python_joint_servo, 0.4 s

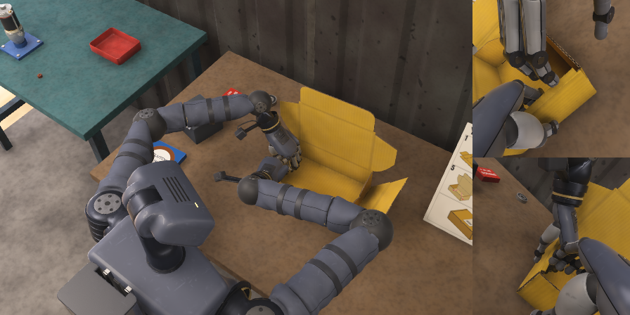R joints 90 12 -98 115 34 -82 94, 491 88 82, 26 8 -96, 92 27 28, 68, tips 15 6 124, 20 90 125, 4 88 125, -12 89 121, -27 90 109. L joints 82 34 -85 75 107 -70 -55, 580 126 27, 0 13 -99, 3 99 13, 4, tips 15 -51 122, 22 -70 124, 4 -69 124, -13 -67 120, -27 -70 109. Torso joints 560. Base. Camera -245 -552 1370, 44 46 -77, 64 -76 -9
right.servo_j([1.576, 0.212, -1.709, 2.001, 0.586, -1.439, 1.638])
right.gripper.move(0.068)
right.move_thumb(0.015, 0.006, 0.124)
right.move_index(0.020, 0.090, 0.125)
right.move_middle(0.004, 0.088, 0.125)
right.move_ring(-0.012, 0.089, 0.121)
right.move_little(-0.027, 0.090, 0.109)
left.servo_j([1.431, 0.593, -1.488, 1.313, 1.874, -1.230, -0.961])
left.gripper.move(0.004)
left.move_thumb(0.015, -0.051, 0.122)
left.move_index(0.022, -0.070, 0.124)
left.move_middle(0.004, -0.069, 0.124)
left.move_ring(-0.013, -0.067, 0.120)
left.move_little(-0.027, -0.070, 0.109)
torso.move(0.560)
base.move(0.000, 0.000, 0.000)

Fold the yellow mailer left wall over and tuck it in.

right.servo_j([1.541, 0.205, -1.735, 1.984, 0.559, -1.427, 1.644])
right.move_thumb(0.015, 0.005, 0.124)
right.move_index(0.021, 0.087, 0.125)
right.move_middle(0.004, 0.089, 0.125)
right.move_ring(-0.013, 0.089, 0.121)
right.move_little(-0.028, 0.091, 0.109)
left.servo_j([1.475, 0.534, -1.540, 1.294, 1.802, -1.283, -0.892])
left.gripper.move(0.000)
left.move_thumb(0.016, -0.076, 0.108)
left.move_index(0.021, -0.049, 0.117)
left.move_middle(0.004, -0.062, 0.120)
left.move_ring(-0.012, -0.064, 0.119)
